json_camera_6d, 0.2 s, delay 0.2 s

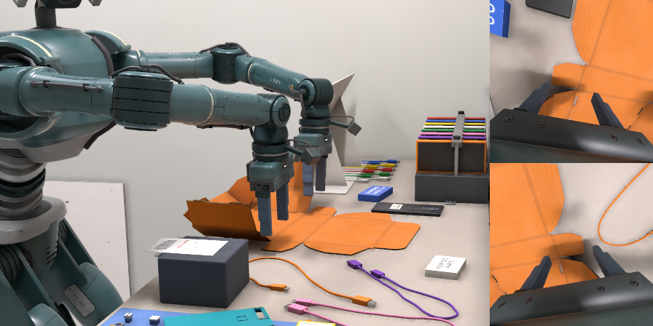R 55 108 1431, 6 97 24, -38 25 -89, 80. L 152 55 1682, 0 99 10, -38 9 -92, 80. Base. Camera 432, -3 -98 -19
{"right": {"position": [0.055, 0.108, 1.431], "rotation": [0.924, 0.042, -0.379, -0.377, 0.248, -0.892], "gripper": 0.080}, "left": {"position": [0.152, 0.055, 1.682], "rotation": [0.926, 0.039, -0.375, -0.377, 0.093, -0.921], "gripper": 0.080}, "base": [0.000, 0.000, 0.000]}

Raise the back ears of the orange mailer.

{"right": {"position": [0.058, 0.150, 1.442], "rotation": [0.924, 0.037, -0.380, -0.378, 0.230, -0.897], "gripper": 0.080}, "left": {"position": [0.153, 0.098, 1.688], "rotation": [0.926, 0.031, -0.377, -0.378, 0.111, -0.919], "gripper": 0.080}, "base": [0.000, 0.000, 0.000]}
